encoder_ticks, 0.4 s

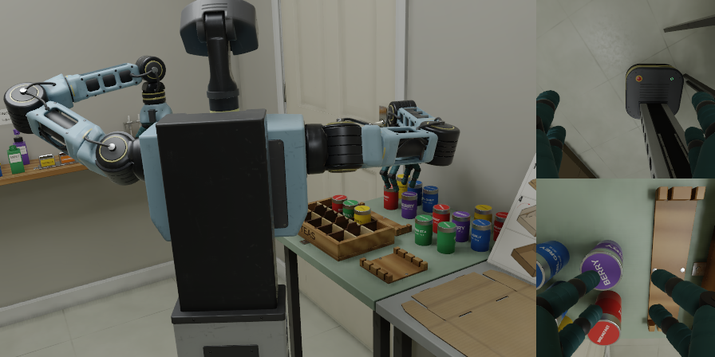R joints 70 63 -65 75 -100 94 69, 517 -446 109, 0 2 -100, -50 86 1, 44, tips 18 -30 131, 19 30 131, -19 30 131, -19 -31 131. L joints 140 64 -111 125 -59 98 -30, 346 222 293, 0 0 -100, 0 -100 0, 112, tips 19 66 131, 19 -66 131, -19 -66 131, -19 66 131. Torso joints 666. Base. Camera -1002 -151 649, 95 6 -31, 5 -100 -7
2839,2768,1310,2898,914,3114,2833,44,18,-30,131,19,30,131,-19,30,131,-19,-31,131,3636,2771,786,3476,1377,3158,1707,112,19,66,131,19,-66,131,-19,-66,131,-19,66,131,666,0,0,2048

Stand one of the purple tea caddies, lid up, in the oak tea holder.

2840,2762,1309,2831,902,3101,2773,44,19,-31,131,19,30,131,-19,30,131,-19,-30,131,3636,2771,786,3476,1377,3159,1707,112,19,66,131,19,-66,131,-19,-66,131,-19,66,131,666,0,0,2048
